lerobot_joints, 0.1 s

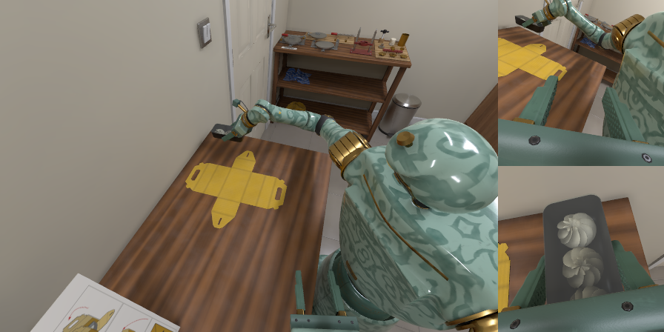R joints -26 57 60 117 -152 82 5, 434 -634 73, 63 -38 -68, -51 -86 1, 66. L joints 59 42 -29 127 -73 75 -55, 376 52 217, -31 -94 -14, -95 30 10, 54. Torso joints 180. Base. Camera 539 160 712, -17 -66 -73, -97 25 -1
{"right_j1.pos": -26.2, "right_j2.pos": 57.3, "right_j3.pos": 59.9, "right_j4.pos": 117.3, "right_j5.pos": -152.4, "right_j6.pos": 81.8, "right_j7.pos": 4.8, "right_grip.pos": 60, "left_j1.pos": 59.3, "left_j2.pos": 41.6, "left_j3.pos": -29.4, "left_j4.pos": 127.2, "left_j5.pos": -73.5, "left_j6.pos": 74.8, "left_j7.pos": -55.1, "left_grip.pos": 49, "t1.pos": 180.3, "forward.pos": 0.0, "left.pos": 0.0, "turn_left.pos": 0.0}

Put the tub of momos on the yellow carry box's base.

{"right_j1.pos": -27.0, "right_j2.pos": 55.6, "right_j3.pos": 62.0, "right_j4.pos": 119.2, "right_j5.pos": -144.2, "right_j6.pos": 79.8, "right_j7.pos": -4.3, "right_grip.pos": 55, "left_j1.pos": 61.0, "left_j2.pos": 38.5, "left_j3.pos": -38.0, "left_j4.pos": 131.1, "left_j5.pos": -83.8, "left_j6.pos": 68.8, "left_j7.pos": -47.6, "left_grip.pos": 26, "t1.pos": 180.3, "forward.pos": 0.0, "left.pos": 0.1, "turn_left.pos": 0.0}
